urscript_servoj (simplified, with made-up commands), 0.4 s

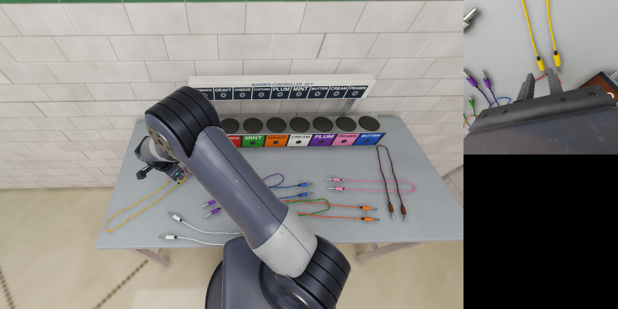R joints -51 60 75 -18 47 104, 423 370 844, 17 -15 -98, 65 76 0, 28. Torso joints 557. Base. Head 0 55. Camera 13 156 1571, 57 0 -82, 0 -100 0
servoj([-0.8893, 1.0421, 1.3114, -0.3055, 0.8183, 1.8079])
rq_move(190)
set_torso([0.557])
set_base([0.000, 0.000, 0.0000])
set_head([0.0014, 0.9587])

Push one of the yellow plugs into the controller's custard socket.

servoj([-0.8855, 1.0548, 1.3105, -0.3070, 0.8026, 1.8056])
set_base([0.000, 0.000, 0.0001])
